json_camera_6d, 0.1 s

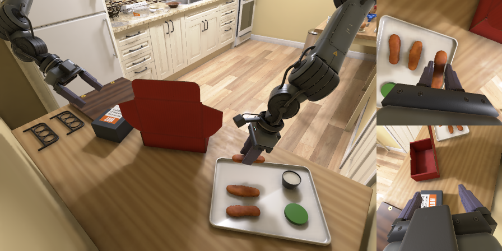R -329 -103 693, 72 62 32, -22 64 -74, 94. L 181 94 639, -26 74 63, 7 -63 77, 30. Base. Camera 1430, -6 -76 -64
{"right": {"position": [-0.329, -0.103, 0.693], "rotation": [0.663, -0.460, -0.591, -0.217, 0.637, -0.739], "gripper": 0.094}, "left": {"position": [0.181, 0.094, 0.639], "rotation": [-0.964, -0.240, -0.115, 0.066, -0.634, 0.771], "gripper": 0.030}, "base": [0.000, 0.000, 0.000]}

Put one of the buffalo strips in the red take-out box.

{"right": {"position": [-0.329, -0.103, 0.693], "rotation": [0.663, -0.460, -0.591, -0.217, 0.637, -0.739], "gripper": 0.094}, "left": {"position": [0.193, 0.049, 0.651], "rotation": [-0.956, -0.271, -0.116, 0.083, -0.626, 0.776], "gripper": 0.028}, "base": [0.000, 0.000, 0.000]}
